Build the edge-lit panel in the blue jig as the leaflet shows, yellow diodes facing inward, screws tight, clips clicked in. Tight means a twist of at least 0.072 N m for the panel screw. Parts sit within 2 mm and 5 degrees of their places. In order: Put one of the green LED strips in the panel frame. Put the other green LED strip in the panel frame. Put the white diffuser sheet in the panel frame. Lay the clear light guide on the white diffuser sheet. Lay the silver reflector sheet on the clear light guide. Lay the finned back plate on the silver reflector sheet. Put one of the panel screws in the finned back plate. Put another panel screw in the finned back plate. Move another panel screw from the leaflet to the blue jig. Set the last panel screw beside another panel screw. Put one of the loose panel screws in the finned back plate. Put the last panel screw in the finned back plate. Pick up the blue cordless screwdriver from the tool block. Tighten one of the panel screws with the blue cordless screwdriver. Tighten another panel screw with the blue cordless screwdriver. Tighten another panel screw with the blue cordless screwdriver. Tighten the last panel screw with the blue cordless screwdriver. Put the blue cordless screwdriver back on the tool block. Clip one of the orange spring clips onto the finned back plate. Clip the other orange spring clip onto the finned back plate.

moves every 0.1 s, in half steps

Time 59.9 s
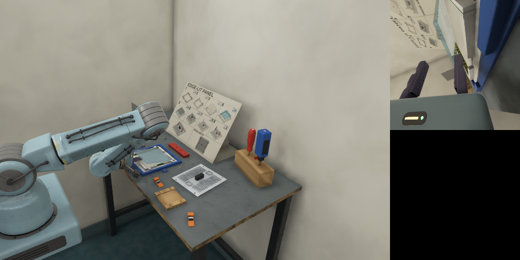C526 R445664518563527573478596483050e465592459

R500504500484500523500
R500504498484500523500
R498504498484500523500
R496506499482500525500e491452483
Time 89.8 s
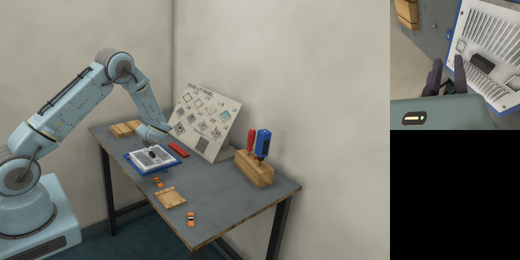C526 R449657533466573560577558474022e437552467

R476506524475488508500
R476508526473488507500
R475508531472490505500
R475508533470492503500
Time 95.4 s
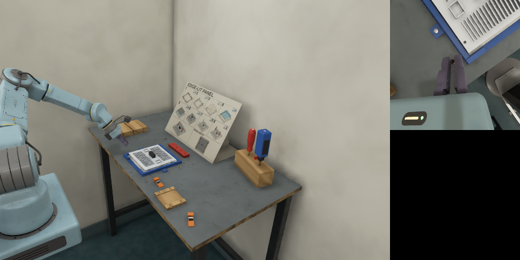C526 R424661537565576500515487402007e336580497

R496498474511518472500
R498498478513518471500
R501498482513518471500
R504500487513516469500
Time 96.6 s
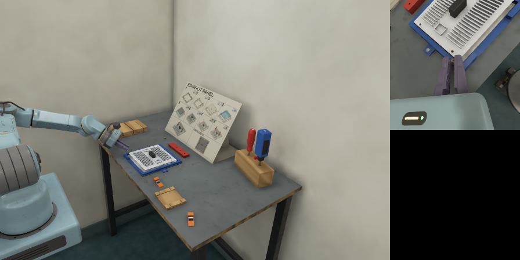C526 R427663532585552496494501400007e318611492

R543506503
R536508500
R514508500
R502512500500500500500
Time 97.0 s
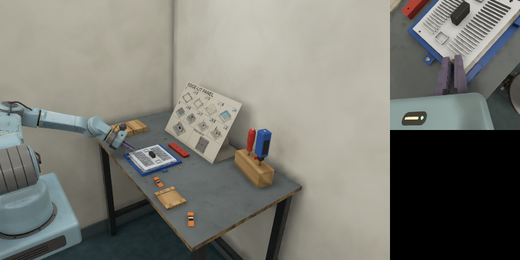C526 R433664532585552495494501400007e323612495

R500514500
hold
hold
R500504500
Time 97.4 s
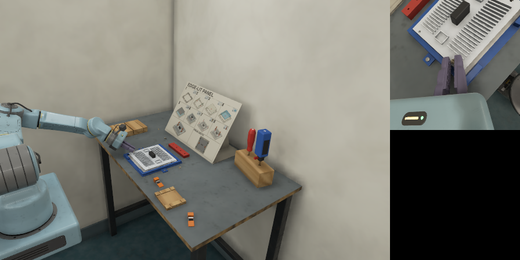C526 R433665532586552495494501400008e323613495

R500498502
hold
R500496500
R498504500
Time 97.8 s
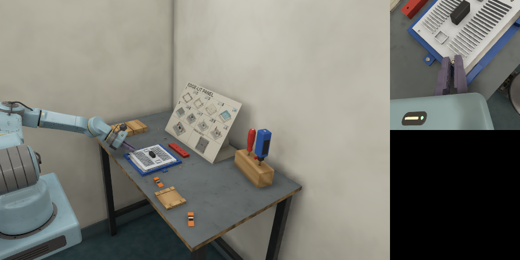C526 R433665532585553495494501400007e324612496

R498508500
hold
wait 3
R502502498
hold
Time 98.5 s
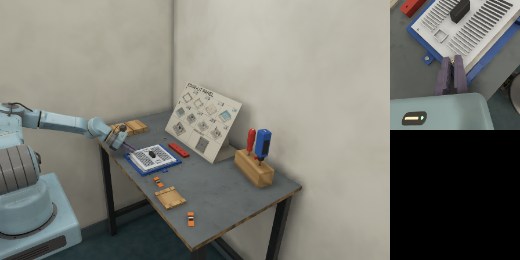C526 R433666532585552495494501400007e323613495

hold
R500502500498500500510
R500502500500500500505
hold
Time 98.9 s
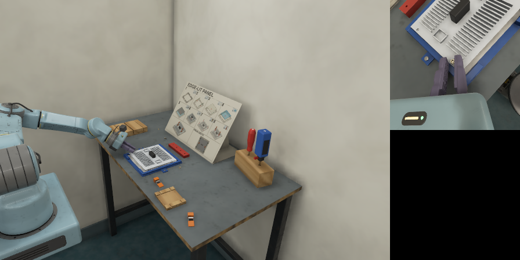C526 R433666532585552495494501400012e323613495

hold
R500498500
R499488496
R501478494
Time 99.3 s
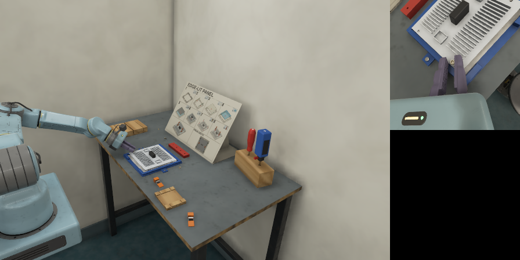C526 R433664532585552495494501400013e323612495

R499482496
hold
hold
hold
R503492495496504511509
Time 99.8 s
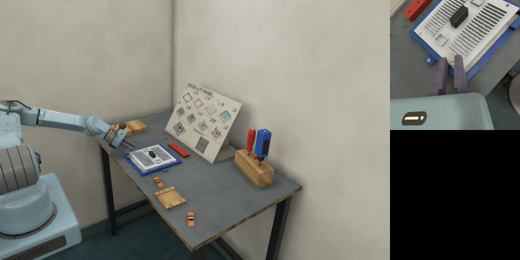C526 R433662531585552495494501400013e323610495

R509484490494506523500
R518480485493506532500e560392520
R527482481494504534500e578384519
R541484479496498535500e594384515
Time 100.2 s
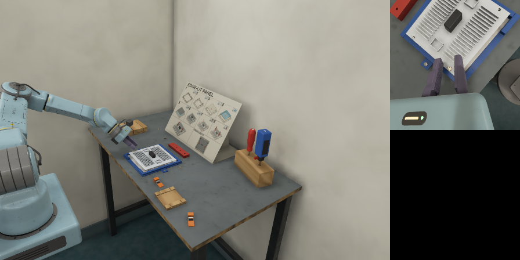C526 R436659528573568489491494401022e334590499

R551486475496492535500e607388508
R558490472496490535500e624394501
R560492474500486535500
R566494473501482532500
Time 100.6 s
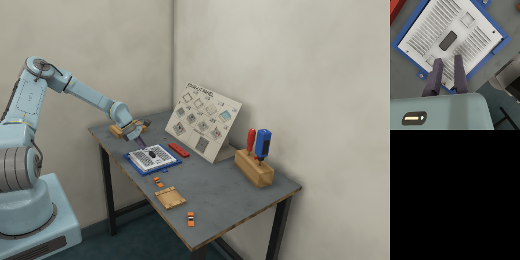C526 R448657523554584492501490400022e360568499

R568496472503480530500
R569500474502476526500
R569500474504474524500
R569502474505470519500
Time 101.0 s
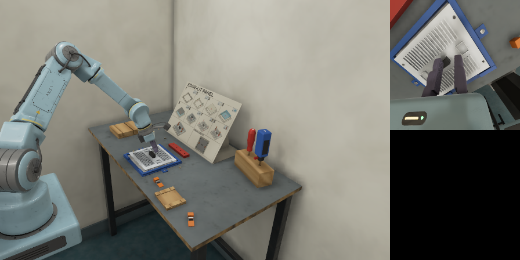C526 R462656518539592500517493402022e390554492

R569504474509468517500
R563506477510468510500
R559508478509466507500e602486442
R553510479510466498500
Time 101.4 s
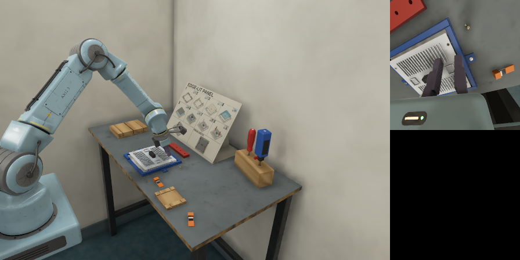C526 R477657512527595515543502410022e416548480

R550512481511468492500
R544512482510468486500
R538512483509472482500
R528508487507480483500
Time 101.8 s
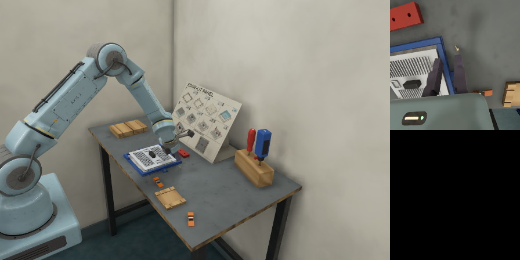C526 R486659509530592526561503421022e434548466

R517504493506486487500
R508502497
R504500497502498498500
hold
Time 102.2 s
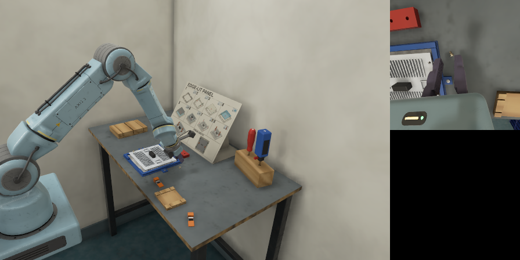C526 R490660507535588532567500426022e439548460

hold
R500472500
R498446500
R496438501
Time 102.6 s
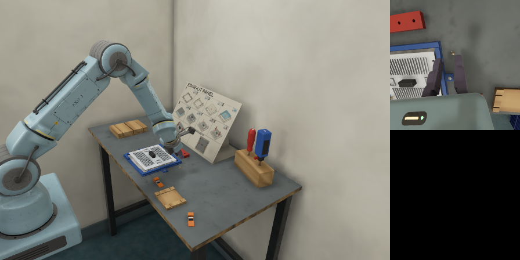C526 R490656507535588532567500426022e435544459

R498454500500502500500
R500472502
hold
hold
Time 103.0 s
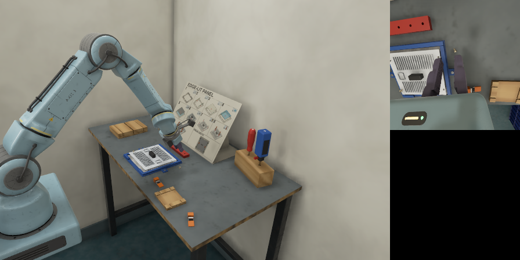C526 R489648507535588532567500425022e430540460

hold
R500500500515540514500
R500500500531580527500
R498500502538594532500e483502519
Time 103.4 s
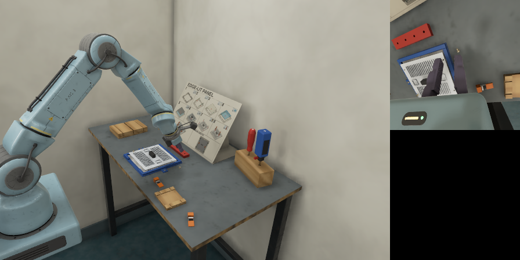C526 R489648507536588532542515410022e429540461

R500502500538594534500
R500500500538594534500
R500500500536596534500
R500500500536594534500
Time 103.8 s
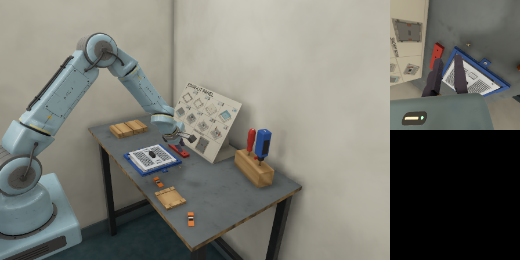C526 R489648507535588532468543415022e425541466

R500500502536594532500
R502500498536594532500
R498500500536592532500
R500500500536590532500
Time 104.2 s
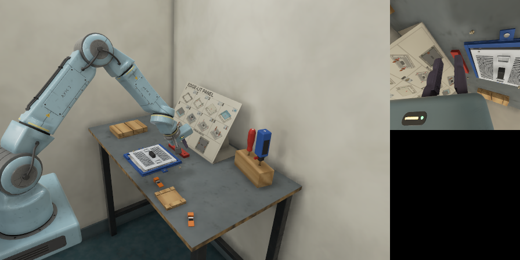C526 R489648507535588532415544471022e421543471

R500502500534588531500e483510521
R497522494516560524500
R494546489495524517500
R495550485491508520500
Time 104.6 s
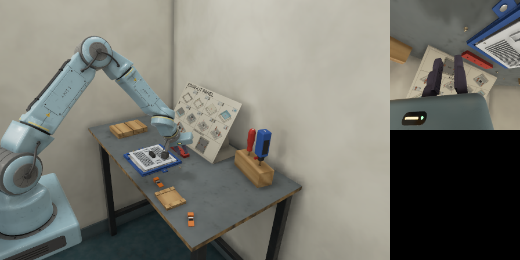C526 R489653506532591528406528517022e419547477

R492540487494510525500
R490526491498518527500
R487520504500522524500
R488518510500526522500
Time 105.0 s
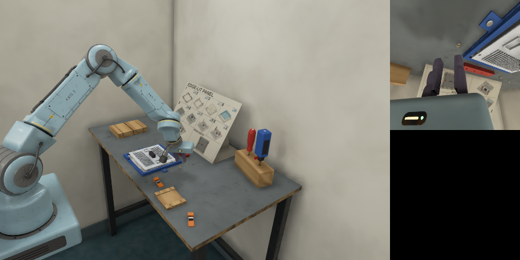C526 R487659505519595523404513525022e421554481

R490518514497528519500
R494516513496524515500
R496512511498518511500
R499506504499510504500
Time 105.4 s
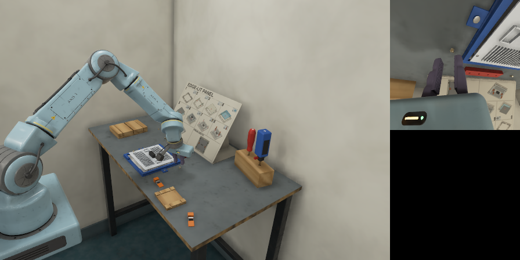C526 R485662507510598519409501542022e421559485

hold
R500500500
hold
R500502500
R505518507502502502500
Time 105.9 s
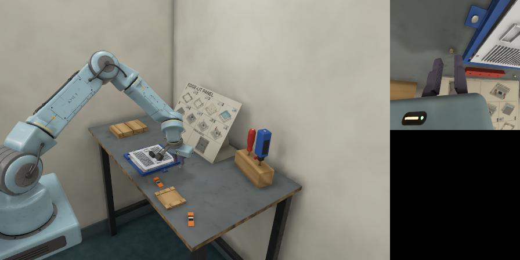C526 R485663508510598519411501545022e421559486

R511540514
R512544510
R509530503500502500500
R504514499
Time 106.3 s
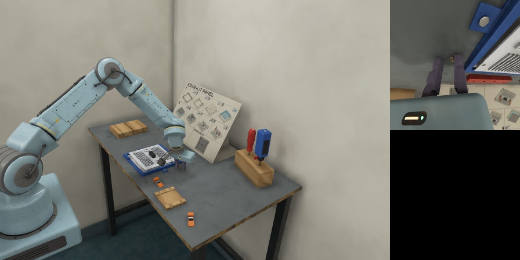C526 R487671510509598519411499546022e425565487

R500506500
hold
hold
hold
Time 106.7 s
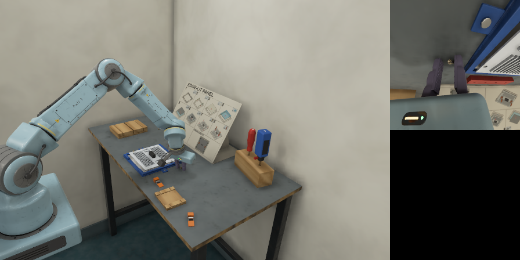C526 R487671510510598519412500547022e425566487

hold
hold
R500502500500500500478
hold
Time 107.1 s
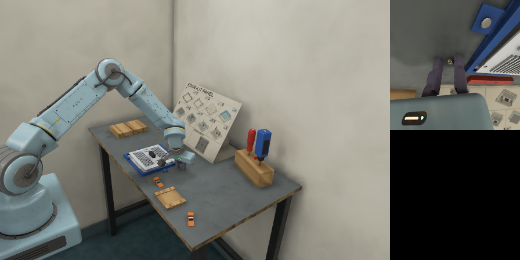C526 R487671509510598519412500547021e425566487

hold
hold
hold
hold
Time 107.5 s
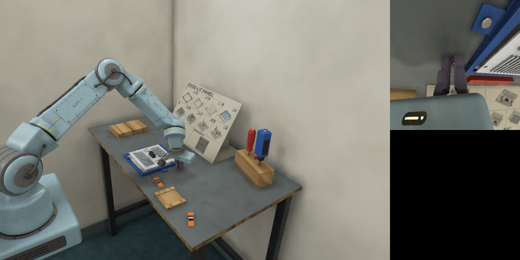C526 R487671509510598519412500547008e425566488

R498500500
R500490500
R500480500500498500500
R500480500495494497500
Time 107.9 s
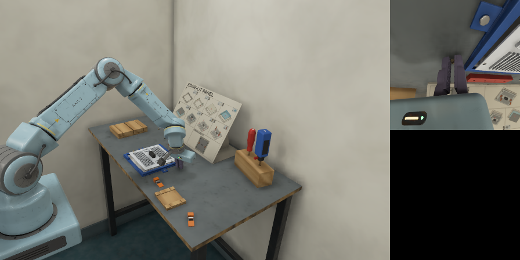C526 R487669509510598519411500546007e424564487

R502486500491490493500
R500488500484484489500
R500486500479480485500
R496484503477480484500
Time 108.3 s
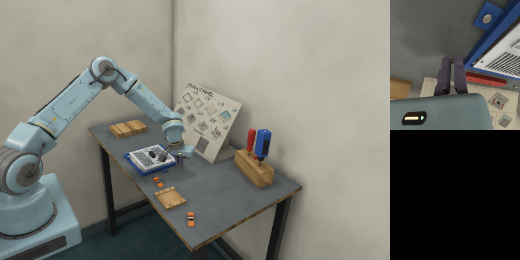C526 R487666509516598510407511535007e418565491

R496486503475478486500
R492490503475478486500
R491492506474478488500
R489492508474480488500
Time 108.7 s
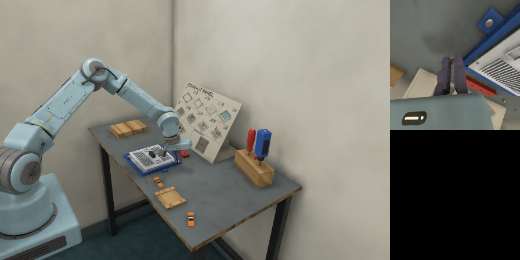C526 R486663510525597495405526516007e407569497

R488492510474480490500
R484494513472480493500
R484494515470480493500
R483496517471480495500
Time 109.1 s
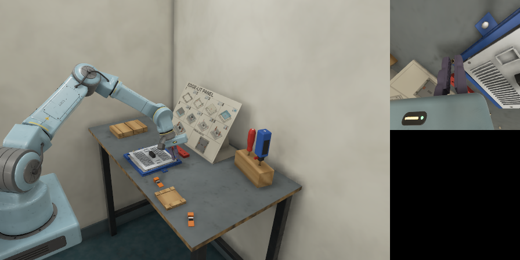C526 R482662513533592480406533496007e397576503

R481496517471480497500
R481496519469482497500
R481498519469482497500
R481500521469482499500
